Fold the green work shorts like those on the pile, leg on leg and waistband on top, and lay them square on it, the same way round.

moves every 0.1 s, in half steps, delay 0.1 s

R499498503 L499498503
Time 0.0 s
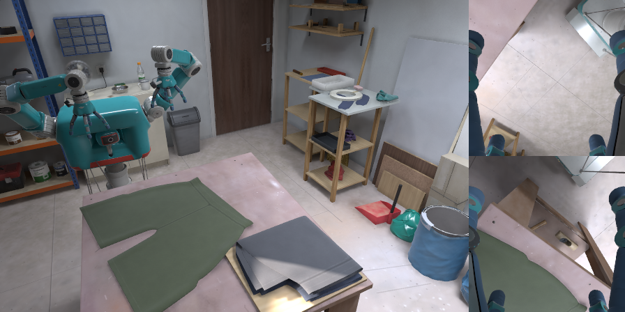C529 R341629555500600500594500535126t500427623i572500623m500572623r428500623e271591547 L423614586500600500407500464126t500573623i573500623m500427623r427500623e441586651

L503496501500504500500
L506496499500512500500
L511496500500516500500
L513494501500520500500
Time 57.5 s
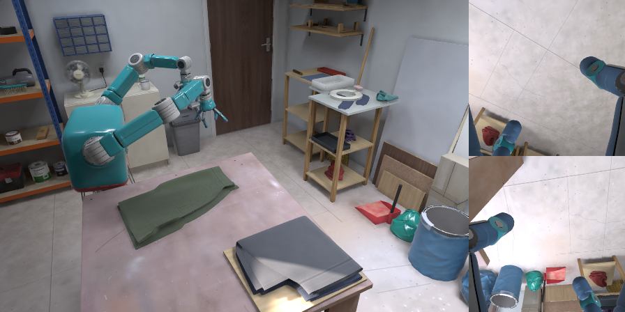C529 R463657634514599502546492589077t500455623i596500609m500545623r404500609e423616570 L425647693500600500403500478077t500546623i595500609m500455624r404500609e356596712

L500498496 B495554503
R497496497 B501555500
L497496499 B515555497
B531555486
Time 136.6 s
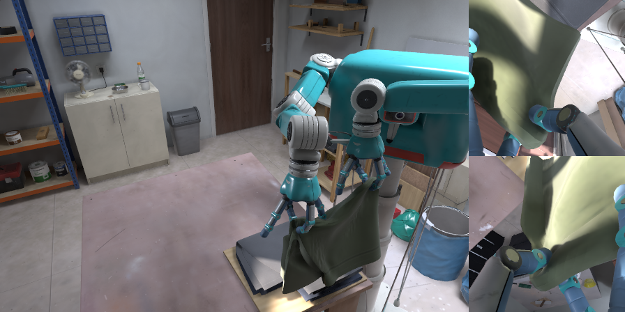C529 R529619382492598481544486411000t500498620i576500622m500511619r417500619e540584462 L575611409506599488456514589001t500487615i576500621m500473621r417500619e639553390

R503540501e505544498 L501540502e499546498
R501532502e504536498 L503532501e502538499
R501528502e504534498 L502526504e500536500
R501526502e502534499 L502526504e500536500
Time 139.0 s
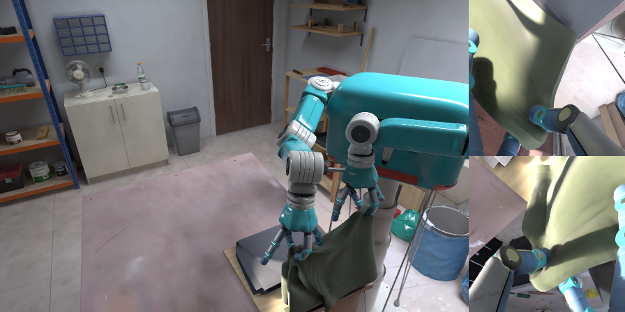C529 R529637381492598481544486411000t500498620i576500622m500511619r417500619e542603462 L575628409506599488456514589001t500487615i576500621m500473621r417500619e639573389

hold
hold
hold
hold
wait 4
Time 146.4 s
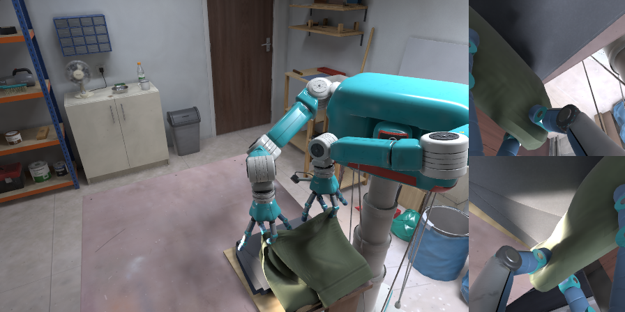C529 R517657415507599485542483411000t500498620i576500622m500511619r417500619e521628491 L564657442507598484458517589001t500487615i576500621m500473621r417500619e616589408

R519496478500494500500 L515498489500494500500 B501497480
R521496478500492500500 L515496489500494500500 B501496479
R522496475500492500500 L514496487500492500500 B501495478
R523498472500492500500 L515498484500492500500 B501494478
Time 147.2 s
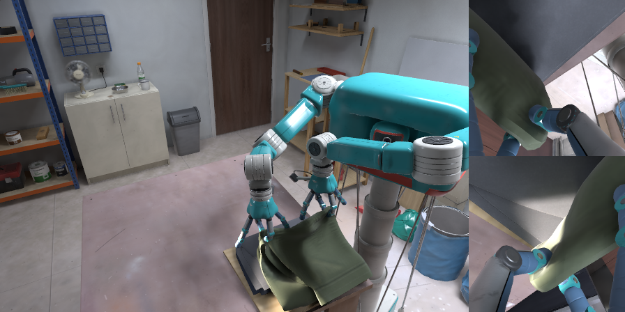C529 R515657417507599484540483410000t500498620i576500622m500511619r417500619e526624494 L563657443507599484460517590001t500487615i576500621m500473621r417500619e609588401

R527496468500490500500 L519498483500490500500 B499489479
R528496470500490500500 L519496483498492501500 B499488479
R527496472500492500500 L518496487498492501500 B499487478
R523498472499492498500 L516498486500492500500 B498486481
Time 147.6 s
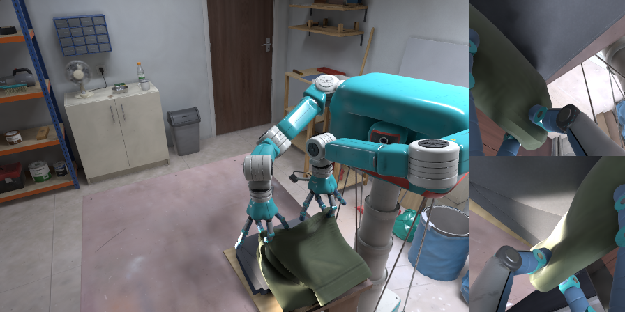C529 R515657417507599485540483410000t500498620i576500622m500511619r417500619e530620493 L563657442507598484460518590001t500487615i576500621m500473621r417500619e604588397

R523496472500492500500 L515498484500492500500 B497485481
R523494474498492501500 L517496488500492500500 B497484480
R520494480498494501500 L514496492500494500500 B498483481
R518498481500494500500 L511496491500494500500 B498482485
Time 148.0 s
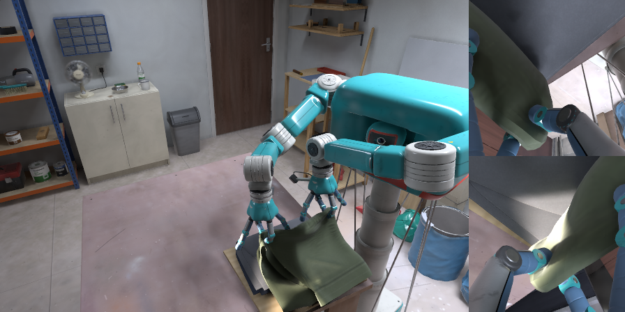C529 R515657416507599485541483410000t500498620i576500622m500511619r417500619e533617492 L563657442507598484460518590001t500487615i576500621m500473621r417500619e601587394

R519498478500494500500 L509498487500492500500 B497481490
R521496478500494500500 L514498487500492500500 B497481491
R516496486500496500500 L513496494 B497481490
R509496491 L505496498500498500500 B497480493
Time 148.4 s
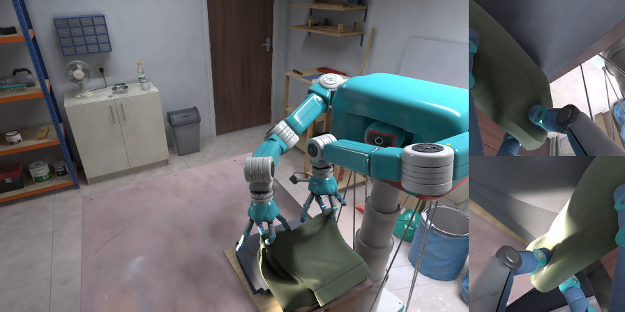C529 R516657415508599485542483411000t500498620i576500622m500511619r417500619e536615491 L563657441508598484458518589001t500487615i576500621m500473621r417500619e599587392

R507496492500498500500 L505498498500498500500
R507496492 L507496497500498500500
R508496494500498500500 L505496498500498500500
R505496496500498500500
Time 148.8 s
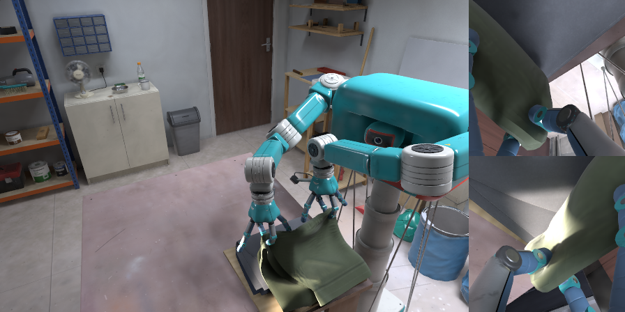C529 R516657414508599485542483411000t500498620i576500622m500511619r417500619e538613489 L564657441508598484458517589001t500487615i576500621m500473621r417500619e598587391

L502498499
hold
hold
hold
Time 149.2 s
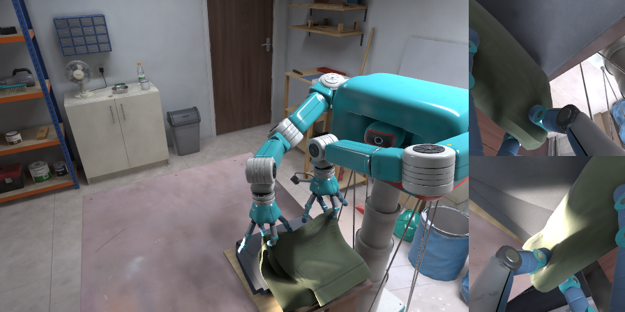C529 R517657413508599485543483411000t500498620i576500622m500511619r417500619e538612489 L564657440508598484457517589001t500487615i576500621m500473621r417500619e598587390

B500500500
R503496501
R500496500e499504498 L500496500e500502500
Re497508499 Le501506497
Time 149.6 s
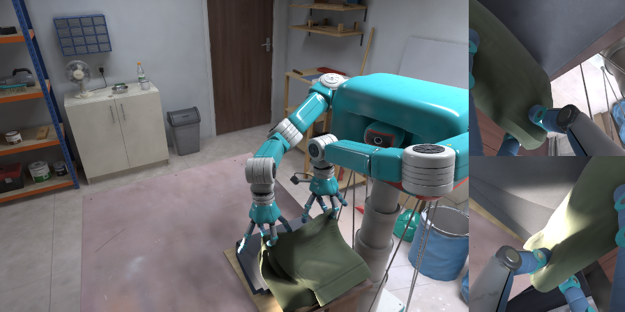C529 R516657413508599485543483411000t500498620i576500622m500511619r417500619e538613488 L563657440508598485457517589001t500487615i576500621m500473621r417500619e598587390

Re497512497 Le501510497
Re495516498 Le501512497
Re495520498 Le501514497
Re495520498 Le501516497
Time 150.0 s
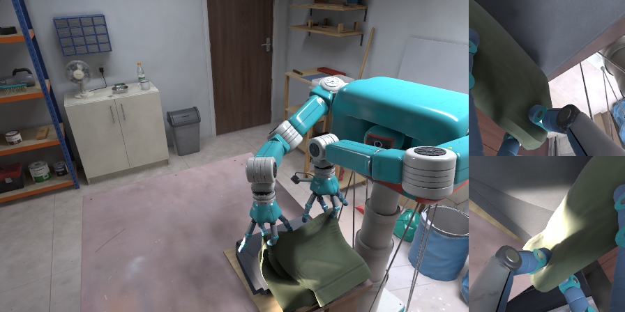C529 R517657413508599485543483411000t500498620i576500622m500511619r417500619e537615488 L564657440508598484457517589001t500487615i576500621m500473621r417500619e599589390

Re495520498 Le502516499
Re494520496 Le502516499
Re496520495 Le502518499
Re496518495 Le502516499
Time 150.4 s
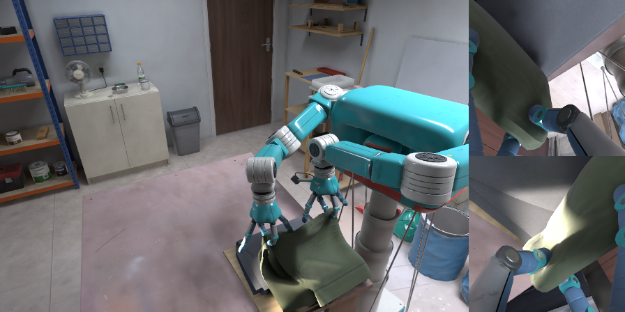C529 R517657413508599485543483411000t500498620i576500622m500511619r417500619e536621488 L564657440508598484457517589001t500487615i576500621m500473621r417500619e599594389

R501496502e497514497 L503498501e502514499
Re497512499 Le500512500
R503498501
hold
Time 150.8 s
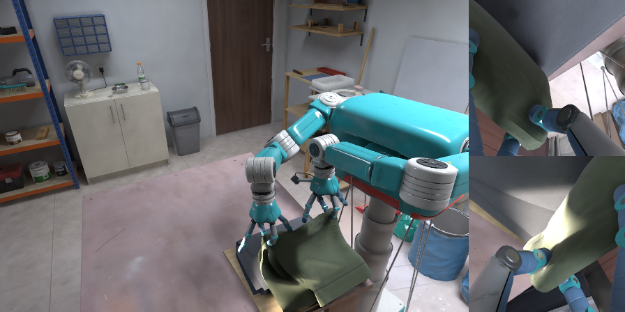C529 R517657413508599485543483411000t500498620i576500622m500511619r417500619e536623487 L564657440508598484457517589001t500487615i576500621m500473621r417500619e600596389

hold
hold
hold
R501500502 L502500504
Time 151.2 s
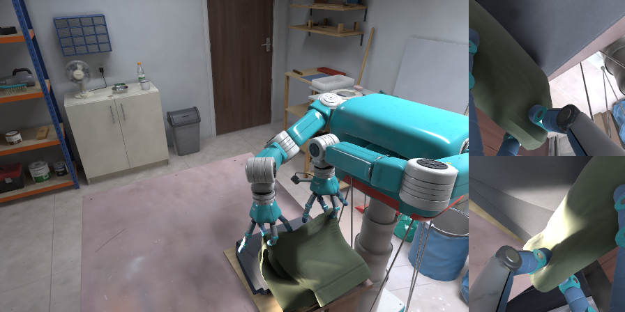C529 R517657413508599485543483411000t500498620i576500622m500511619r417500619e536623487 L564657440508598484457517589001t500487615i576500621m500473621r417500619e600596389

R497504508497500499500 L498506510497500499500
R494510516 L495514518
R493516523497500497500 L494520525497500499500
R492520526495500498500 L493522527495498498500
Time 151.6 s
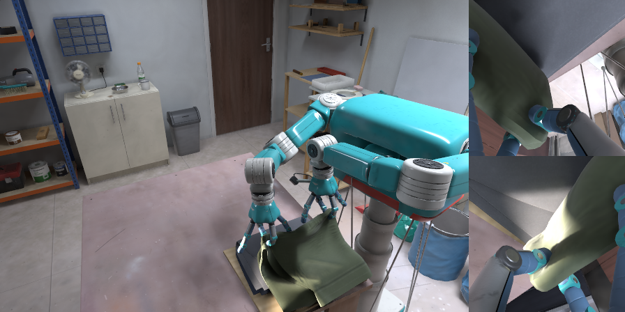C529 R516658415508598484543482412000t500498620i576500622m500511619r417500619e534626489 L563659442508598483457519589001t500487615i576500621m500473621r417500619e598597391

R491522528495500498500 L491524528495498498500
R490522531495500498500 L490524531495500498500
R491522528495500498500 L492526530495500498500
R492520526495498498500 L493524527495500498500
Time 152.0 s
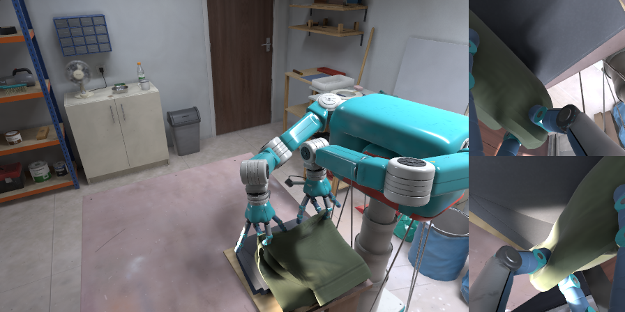C529 R514663420510598480543478412000t500498620i576500622m500511619r417500619e531634496 L561664448510597480457522588001t500487615i576500621m500473621r417500619e594600399

R493518523497498497500 L494520525
R494514520497500497500 L494516520497498499500
R497506512 L497508512
hold
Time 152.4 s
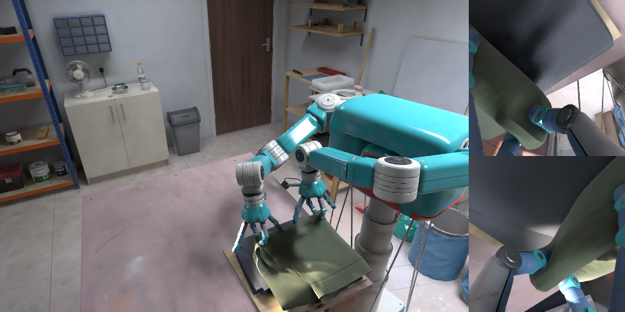C529 R512668425512597477543475413000t500498620i576500622m500511619r417500619e529639502 L559669452511597477457525587001t500487615i576500621m500473621r417500619e591603405

hold
hold
hold
hold
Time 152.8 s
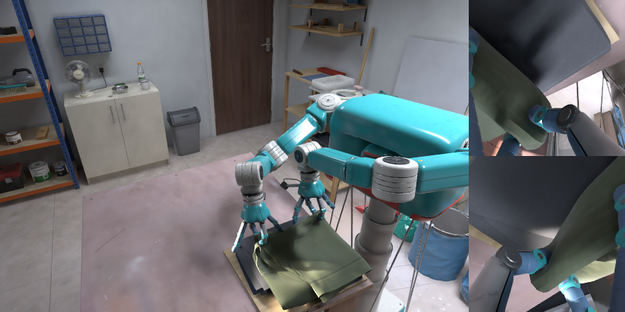C529 R512668425512597477543474413000t500498620i576500622m500511619r417500619e529640502 L559670453512597477457526586001t500487615i576500621m500473621r417500619e591603406

R503496497 L504496498 B500500498
R505496496 B500500495
R506498495500498500500 L504498498 B500500491
R508498494 L506498499500498500500 B501500487
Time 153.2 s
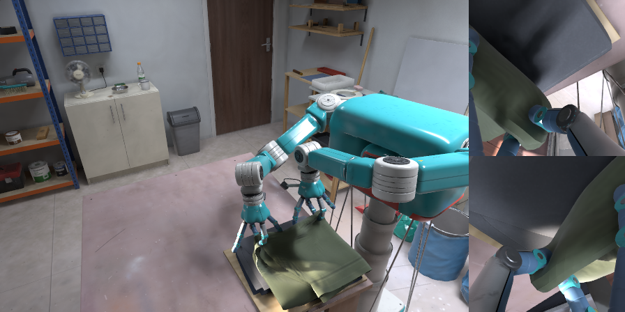C529 R512668425512597477543474413000t500498620i576500622m500511619r417500619e529639502 L559670453511597477457526587001t500487615i576500621m500473621r417500619e591603406

R509496491498498501500 L507496497498496501500 B501499484
R509496487498496501500 L507496492500496500500 B501499482
R514496483500494500500 L508496490500494500500 B501498480
R517496479500494500500 L510498489500494500500 B501497479
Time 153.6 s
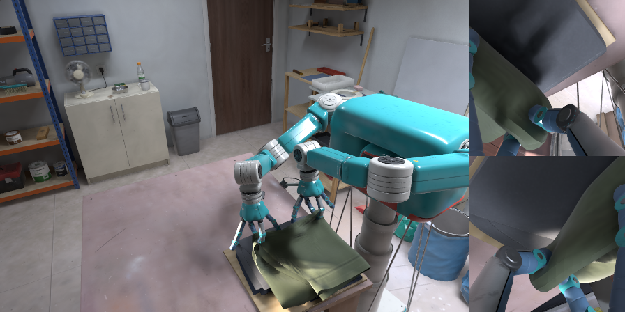C529 R511668427511596476541474413000t500498620i576500622m500511619r417500619e531639504 L558670454511597477459526587001t500487615i576500621m500473621r417500619e588603405

R519496474500494500500 L511498486500492500500 B501496478
R518498472501492502500 L512498483500492500500 B501495478
R519498469501492502500 L512496483500492500500 B501494478
R521496469500492500500 L512496483498492501500 B501493479
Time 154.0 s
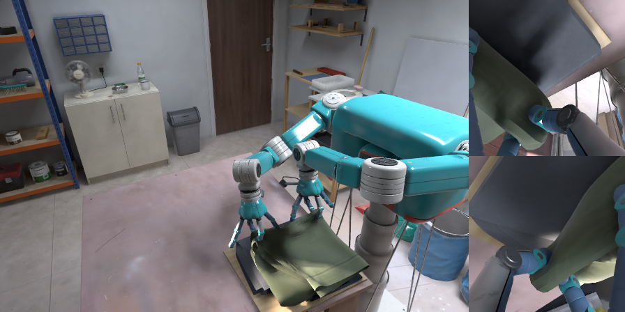C529 R510668429511597477540474412000t500498620i576500622m500511619r417500619e534636505 L558670455511597477460526588001t500487615i576500621m500473621r417500619e583603404

R522496470500492500500 L512498483500492500500 B500492480
R520496471500492500500 L512498483500492500500 B500491482
R520496471500492500500 L513496485500492500500 B501491482
R516496477500494500500 L510496489499492498500 B501490486
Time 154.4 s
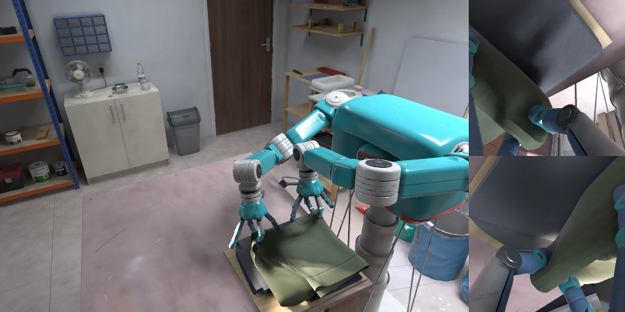C529 R510669429511597477540475412000t500498620i576500622m500511619r417500619e537633504 L558670455510597477460525588001t500487615i576500621m500473621r417500619e579602402

R514498478500494500500 L508498488499494498500 B500489490
R513496481498494501500 L508498490500494500500 B500488492
R511496486 L507496492
R507498490500498500500 L505498496500498500500
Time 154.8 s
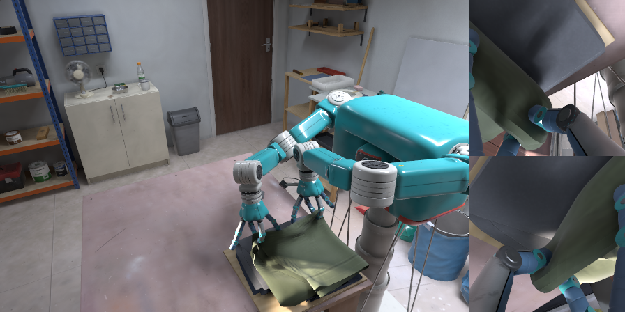C529 R511668427511597477542474413000t500498620i576500622m500511619r417500619e540630502 L558670454511597477459526587001t500487615i576500621m500473621r417500619e577602401

R507496490500498500500 L503498497498498501500
R506496493500498500500 L503498497
R504498498 L504496498500498500500
hold
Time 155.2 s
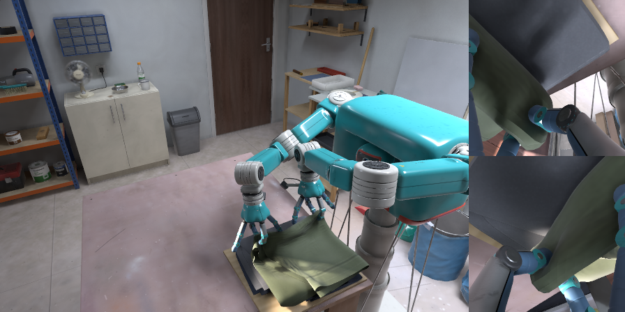C529 R512668426511597477543474413000t500498620i576500622m500511619r417500619e542628500 L559670453511597476457526587000t500487615i576500621m500473621r417500619e577602400

hold
R503496501
hold
hold
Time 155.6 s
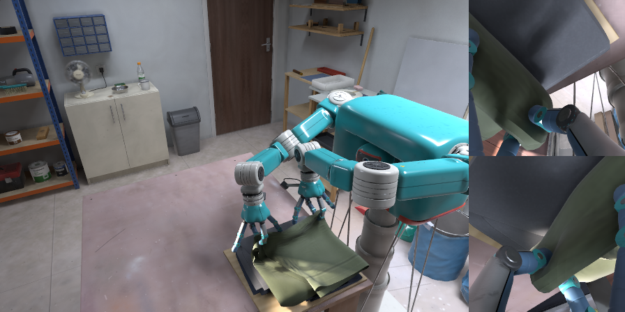C529 R512668426511597477543474413000t500498620i576500622m500511619r417500619e542628500 L559670453512597477457526586000t500487615i576500621m500473621r417500619e577602399

hold
R499500507497500497500 L499502507497500497500 B500500500
R497506512492500497500 L497508512492500497500
R493510519489500496500 L495510518489500496500
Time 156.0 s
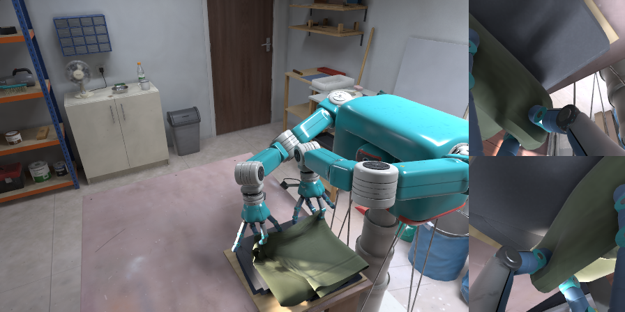C529 R512669426512596476543473414000t500498620i576500622m500511619r417500619e541629501 L559670453512596476457527586000t500487615i576500621m500473621r417500619e577603401

R493510519489500494500 L493512519489500494500
R491512519488500492500 L490514518489500494500
R491514519486500493500 L491516519487500495500
R490514522486500493500 L492514521487500495500
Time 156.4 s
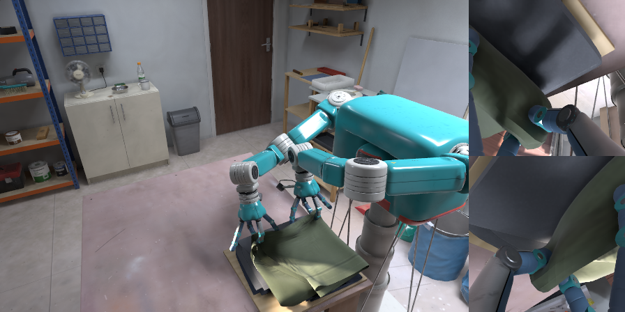C529 R510672429516593468542464416000t500498620i576500622m500511620r417500619e539635507 L557673457516593468459535584000t500487615i576500621m500473621r417500619e575605409

R492512521489500494500 L492514521489500494500
R493510519489500496500 L495512518489500494500
R495506513491500495500 L496510515491500495500
R498502510 L498504510495500498500
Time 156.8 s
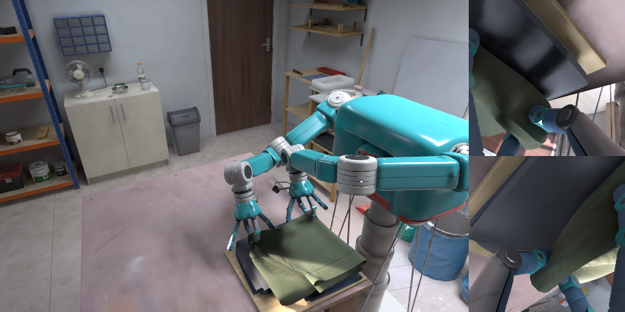C529 R508675433520589460540455420000t500498620i576500622m500511620r417500619e538641513 L555677460520589460460545580001t500487615i576500621m500473621r417500619e574608420

Lm500538474
hold
hold
hold
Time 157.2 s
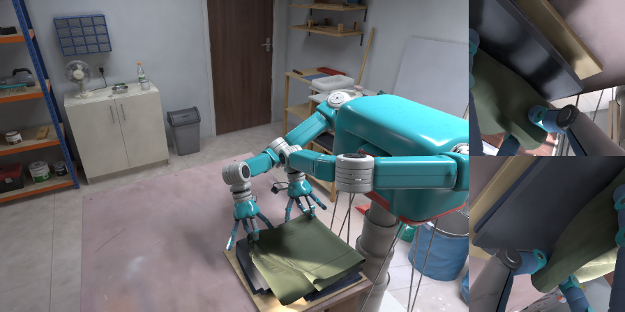C529 R507675434521588458539453421000t500498620i576500622m500511620r417500619e538643514 L555677461521588458461547579001t500487615i576500621m500473621r417500619e574609422

hold
R500498500
R499498503 L501498502501500502500
R497500508 L500500504
R497500512501502502500 L499500507
R495502513 L499500507503500501500
R496502511501500502500 L499500507
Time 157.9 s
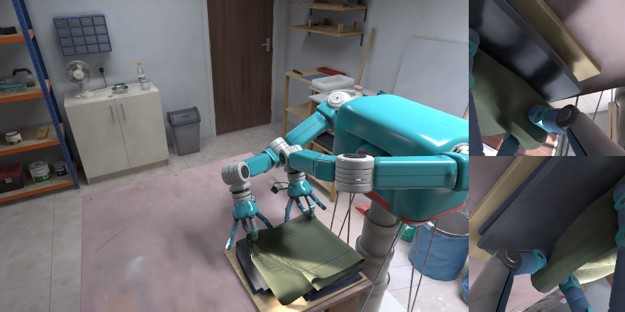C529 R507676436520589458539454420000t500498620i576500622m500511620r417500619e537643516 L554678462520589458460546579001t500487615i576500621m500473621r417500619e574609423

R497500508 L500500504
R498498505
hold
hold
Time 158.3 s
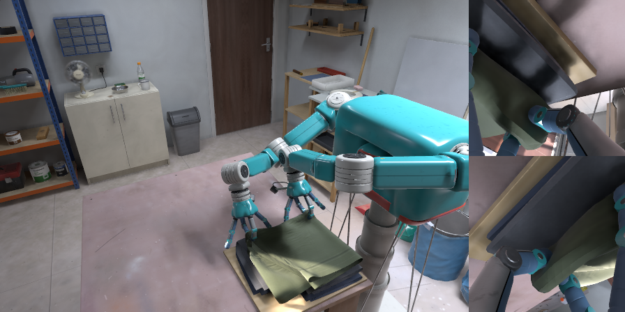C529 R506677437520589459540454420000t500498620i576500622m500511620r417500619e537644516 L554678463520589459460546580001t500487615i576500621m500473621r417500619e574609423

R501496502 L501498502
Rt500523478m500467470r497500498 Lt500484484m500538475r498500498
R500496504501500502500t500512489i505500497m500477483r496500498 L501498502503500501500t500497494i505500498m500529484r496500497
R498496505503500501500t500487501i512500493m500502499r491500493 L501496502t500520505i511500494m500509497r494500496
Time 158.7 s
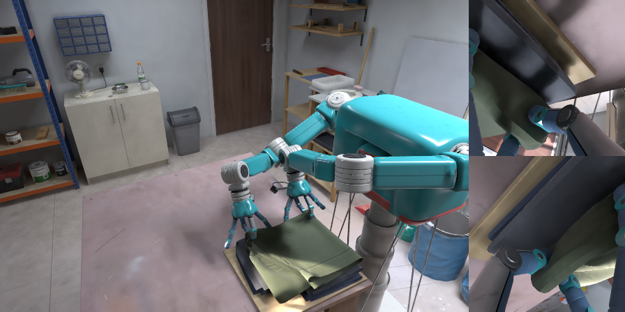C529 R506677437520589459540454420000t500498620i576500622m500511620r417500619e537644517 L554678463520589459460545580001t500487615i576500621m500473621r417500619e574609423

R498496505503500503500t500471503i516500490m500523503r493500495 L500494504503500503500t500544509i517500490m500492502r489500492
R499494507503500503500t500470503i514500490m500529504r490500492 L500494504503500503500t500544506m500487502
R501494506503500503500t500476502i511500492r493500494 L500492504503500503500t500532502i510500492m500484503r494500495
R501494506505500502500t500489500m500511501 L500492504505500502500t500515499m500492501r497500497
